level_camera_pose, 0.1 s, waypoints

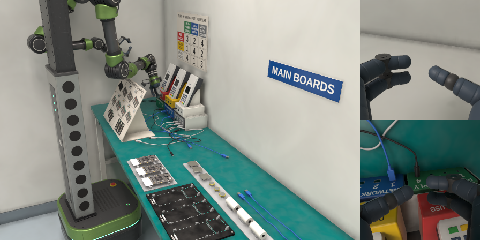R -149 648 1984, 8 97 22, -46 -16 88, 15, tips 0 -17 130, 12 16 130, -12 15 130. L -323 345 2175, 82 -19 54, 16 98 11, 21, tips 0 19 129, 12 -19 130, -12 -18 131. Base. Camera 1557, 0 38 93, 100 0 0
R463662746508597522454484588015t500500500i500500500m500500500 L419586794582481554516598511021t500500500i500500500m500500500 B500500500

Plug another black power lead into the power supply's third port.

R475650721518595525473480594018i500502500m500501500 L419586794582482554515598510021t500500499m500499500
